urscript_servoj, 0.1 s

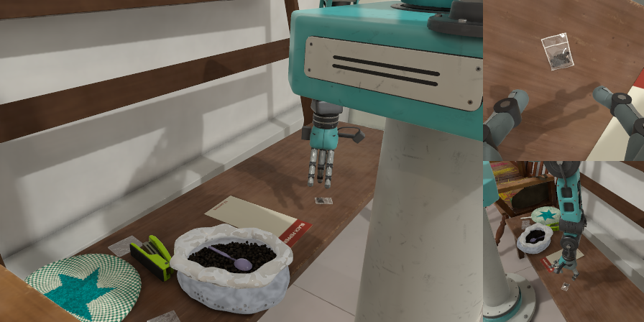R joints 36 94 86 0 1 -158, 360 -249 85, -1 1 -100, -53 85 1, 53, tips 0 -37 122, 19 86 108, 0 31 123, -19 86 108. Camera -164 539 546, 65 -63 -42, -70 -72 0
servoj([0.6323, 1.6334, 1.5047, 0.0010, 0.0135, -2.7614])
rq_move(127)
set_thumb([0.000, -0.037, 0.122])
set_index([0.019, 0.086, 0.108])
set_middle([0.000, 0.031, 0.123])
set_ring([-0.019, 0.086, 0.108])

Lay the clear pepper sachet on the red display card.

servoj([0.6426, 1.6901, 1.4431, 0.0022, 0.0089, -2.8731])
rq_move(138)
set_thumb([0.000, -0.034, 0.122])
set_index([0.019, 0.087, 0.108])
set_middle([0.000, 0.030, 0.123])
set_ring([-0.019, 0.087, 0.108])
